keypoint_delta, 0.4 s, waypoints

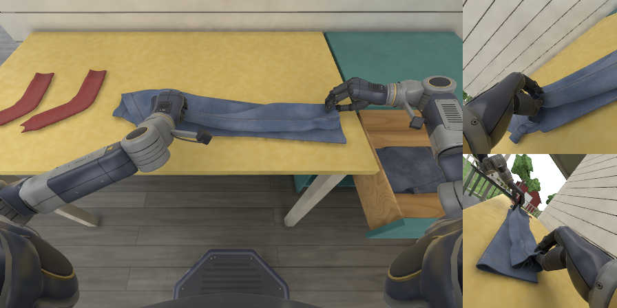R 300 472 456, -58 80 16, -77 -60 21, 0, tips 15 45 122, 20 56 125, 4 54 124, -12 50 122, -28 52 109. L -140 452 415, 0 87 49, -1 49 -87, 0, tips 15 -49 120, 23 -60 126, 4 -56 125, -13 -51 122, -28 -53 109. Base. Head 0 58. Camera 1314, 0 85 53, 100 0 0

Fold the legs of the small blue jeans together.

R495461501510506500510508502t506533479i499476488m500492495r500500500l500500500 L500479518499505487499507488t505471481i496526488m501511494r500500500l500500500 B500500500 E499500
